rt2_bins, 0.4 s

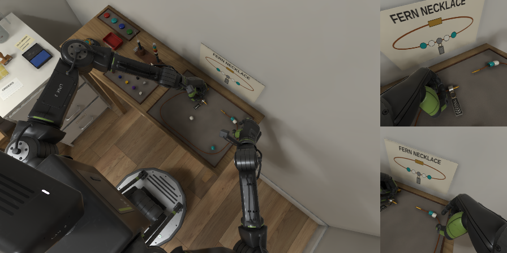R 563 -156 959, 14 38 -91, 99 0 15, 14, tips 15 26 124, 15 67 125, 6 43 75, -10 40 66, -22 39 60. L 585 54 902, -10 -42 -90, -99 8 8, 0, tips 18 -39 106, 19 -51 107, 7 -44 67, -10 -41 59, -22 -41 54. Base. Camera 244 -186 1795, 23 20 -95, 65 -76 -1

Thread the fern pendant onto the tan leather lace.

0 128 128 128 128 128 128 216 128 128 128 128 128 128 128 128 128 128 128 128 128 128 128 128 124 128 128 128 128 255 128 128 128 128 128 128 128 128 128 128 128 128 128 128 128 128 128 128
